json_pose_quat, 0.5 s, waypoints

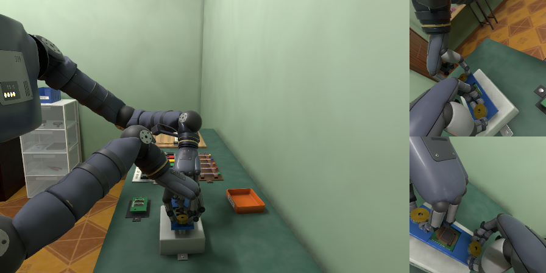R 510 -48 88, 0 0 -100, 100 5 0, 23, tips 15 25 124, 24 63 126, 6 64 125, -10 40 66, -22 39 60. L 501 73 87, 0 0 -100, 9 100 0, 20, tips 15 -29 124, 24 -65 125, 6 -64 125, -10 -40 65, -21 -39 59. Base. Camera 519 -660 446, 6 97 -24, 100 -5 4
{"right": {"position": [0.510, -0.048, 0.088], "rotation": [0.002, -0.690, -0.724, -0.001], "gripper": 0.023, "thumb": [0.015, 0.025, 0.124], "index": [0.024, 0.063, 0.126], "middle": [0.006, 0.064, 0.125], "ring": [-0.010, 0.040, 0.066], "little": [-0.022, 0.039, 0.060]}, "left": {"position": [0.501, 0.073, 0.087], "rotation": [0.002, 0.044, 0.999, 0.000], "gripper": 0.020, "thumb": [0.015, -0.029, 0.124], "index": [0.024, -0.065, 0.125], "middle": [0.006, -0.064, 0.125], "ring": [-0.010, -0.040, 0.065], "little": [-0.021, -0.039, 0.059]}, "base": [0.000, 0.000, 0.000]}

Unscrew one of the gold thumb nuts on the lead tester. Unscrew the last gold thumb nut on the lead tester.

{"right": {"position": [0.509, -0.048, 0.088], "rotation": [-0.001, -0.644, -0.765, 0.002], "gripper": 0.005, "thumb": [0.017, 0.047, 0.117], "index": [0.022, 0.052, 0.122], "middle": [0.006, 0.052, 0.121], "ring": [-0.010, 0.040, 0.061], "little": [-0.020, 0.039, 0.055]}, "left": {"position": [0.500, 0.073, 0.087], "rotation": [0.002, -0.017, 1.000, 0.000], "gripper": 0.003, "thumb": [0.018, -0.059, 0.112], "index": [0.021, -0.050, 0.120], "middle": [0.005, -0.049, 0.118], "ring": [-0.010, -0.040, 0.060], "little": [-0.021, -0.039, 0.055]}}
